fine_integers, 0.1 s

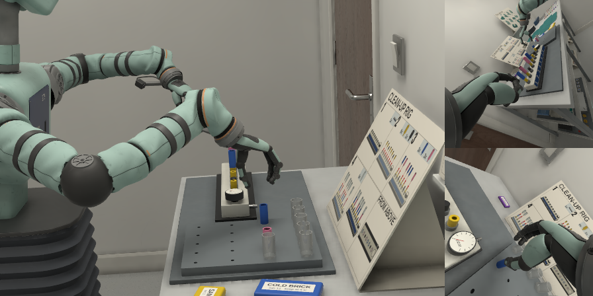R 592 -200 113, 7 2 -100, 95 31 7, 38, tips 13 14 104, 20 64 105, 5 64 105. L 428 287 145, 17 -20 -97, -62 74 -26, 0, tips 28 -65 80, 24 -92 102, 5 -34 53. Base. Camera 549 -1659 576, -2 97 -26, 100 0 -7
59214,-19977,11261,18234,25079,924,3754,1276,1402,10422,2031,6417,10508,490,6416,10530,42838,28694,14463,-10355,28478,-3761,0,2773,-6545,7963,2424,-9217,10214,454,-3357,5348,0,0,0

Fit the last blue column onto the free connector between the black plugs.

59632,-21645,10104,18249,25040,878,3766,1268,1401,10422,2041,6501,10506,486,6423,10526,42848,28698,14471,-10356,28479,-3745,0,2778,-6637,7930,2436,-9205,10199,454,-3413,5318,-2,-3,-1
